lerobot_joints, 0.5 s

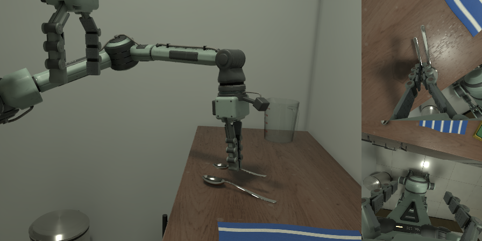R joints 137 22 -92 92 -45 103 -106, 407 -14 1077, 0 0 -100, 0 -100 0, 116. L joints -65 145 65 69 113 -81 2, 681 230 860, 10 -7 -99, -46 -89 2, 5. Torso joints 229. Camera 638 -515 1136, -12 97 -23, 99 13 2
{"right_j1.pos": 137.3, "right_j2.pos": 21.8, "right_j3.pos": -92.4, "right_j4.pos": 91.5, "right_j5.pos": -45.0, "right_j6.pos": 102.9, "right_j7.pos": -105.7, "right_grip.pos": 100, "left_j1.pos": -65.0, "left_j2.pos": 145.4, "left_j3.pos": 65.0, "left_j4.pos": 69.0, "left_j5.pos": 113.4, "left_j6.pos": -81.4, "left_j7.pos": 2.2, "left_grip.pos": 4, "t1.pos": 229.1}

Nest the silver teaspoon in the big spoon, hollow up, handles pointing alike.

{"right_j1.pos": 137.3, "right_j2.pos": 21.8, "right_j3.pos": -92.4, "right_j4.pos": 91.6, "right_j5.pos": -45.0, "right_j6.pos": 102.9, "right_j7.pos": -105.7, "right_grip.pos": 100, "left_j1.pos": -65.7, "left_j2.pos": 145.7, "left_j3.pos": 64.3, "left_j4.pos": 73.2, "left_j5.pos": 113.1, "left_j6.pos": -78.8, "left_j7.pos": 6.0, "left_grip.pos": 0, "t1.pos": 229.1}
